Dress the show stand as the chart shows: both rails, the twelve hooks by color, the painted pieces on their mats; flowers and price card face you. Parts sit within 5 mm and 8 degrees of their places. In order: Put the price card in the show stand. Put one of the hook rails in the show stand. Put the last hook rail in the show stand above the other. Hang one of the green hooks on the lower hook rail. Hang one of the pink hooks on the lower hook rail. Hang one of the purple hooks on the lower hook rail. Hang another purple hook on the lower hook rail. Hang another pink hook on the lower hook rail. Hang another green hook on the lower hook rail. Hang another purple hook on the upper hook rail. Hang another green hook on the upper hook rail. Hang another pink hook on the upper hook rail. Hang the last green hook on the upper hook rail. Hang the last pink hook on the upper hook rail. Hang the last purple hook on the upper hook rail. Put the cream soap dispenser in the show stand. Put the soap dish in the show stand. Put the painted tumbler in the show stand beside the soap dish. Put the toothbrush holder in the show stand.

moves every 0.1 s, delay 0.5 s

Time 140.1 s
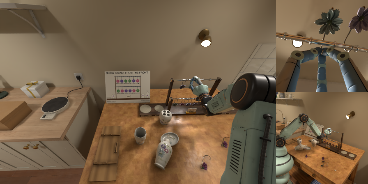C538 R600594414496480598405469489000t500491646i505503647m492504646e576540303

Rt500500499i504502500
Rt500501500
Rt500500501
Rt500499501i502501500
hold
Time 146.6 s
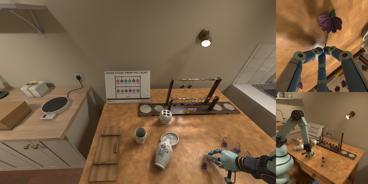C538 R602662312475583549462445574002t500493648i509505648m491505647e593527273

hold
R500498500
R500485501501500499500
R499471502503500496500
R496460506505498492500
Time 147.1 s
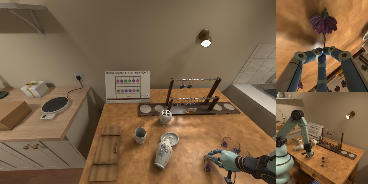C538 R602662312475583549462445574000t500494647i508504647m492504646e593527273

R495453512507495489500
R493452518508493488500
R491455523509492489500
R490457527510491489500
R489458530510491490500
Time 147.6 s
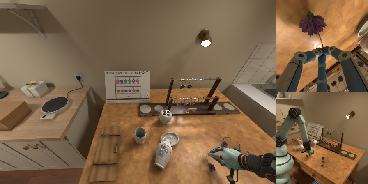C538 R602653313478583551460444573000t500495647i508504647m492504646e587523269

R488460532512492492500
R488462533514493493500
R488464532515493494500
R488465533517494495500t500503498i494498497
R489467534518495496500
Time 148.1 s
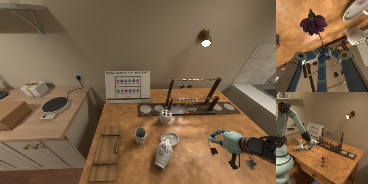C538 R598628325488578562438445556000t500495647i508504647m493504646e563512257

R489468534518495496500
R488469535518496496500
R488469537518496496500
R488470538518497495500
R488472538518498495500
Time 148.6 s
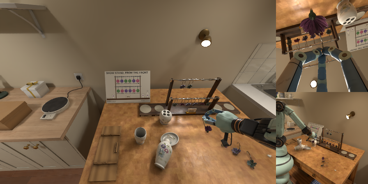C538 R591607344488560579425442532000t500495646i508505647m493504646e553510251

R488473539518499495500
R488474540518500494500
R489475541518502494500
R491478540517504494500
R491480543516505494500t500502499m504499498
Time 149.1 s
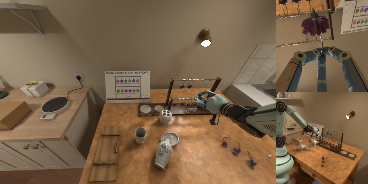C538 R584589364486533593419442508000t500495646i508505647m492504646e554510254

R492482545514504494500
R495487541510502496500
R497493533507501498500
R499497518
R500500505
